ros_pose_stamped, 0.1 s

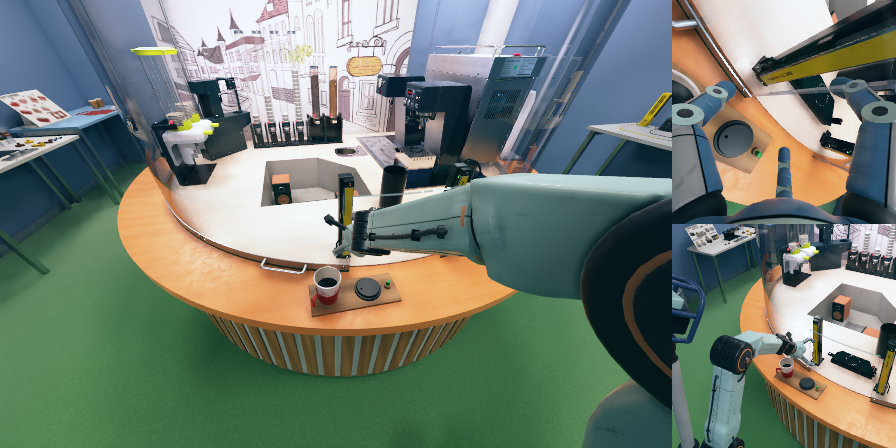R 556 132 170, 71 1 -70, 35 -87 35, 116, tips 0 -66 147, 59 28 147, -57 34 147. Base. Camera 69 207 612, 79 -3 -62, -3 -100 0
pose: {position: {x: 0.5556, y: 0.1318, z: 0.1700}, orientation: {x: 0.892, y: 0.236, z: 0.372, w: 0.095}}
gripper: {position: 0.1156}
thumb: {thumb_x: 0.0000, thumb_y: -0.0661, thumb_z: 0.1469}
index: {index_x: 0.0586, index_y: 0.0282, index_z: 0.1465}
middle: {middle_x: -0.0571, middle_y: 0.0335, middle_z: 0.1469}
base: {forward: 0.0000, left: 0.0000, turn_left: 0.000}

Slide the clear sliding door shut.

pose: {position: {x: 0.5504, y: 0.1250, z: 0.1710}, orientation: {x: 0.891, y: 0.239, z: 0.373, w: 0.098}}
gripper: {position: 0.1065}
thumb: {thumb_x: 0.0000, thumb_y: -0.0611, thumb_z: 0.1469}
index: {index_x: 0.0526, index_y: 0.0292, index_z: 0.1465}
middle: {middle_x: -0.0541, middle_y: 0.0305, middle_z: 0.1469}
base: {forward: 0.0000, left: -0.0001, turn_left: 0.000}
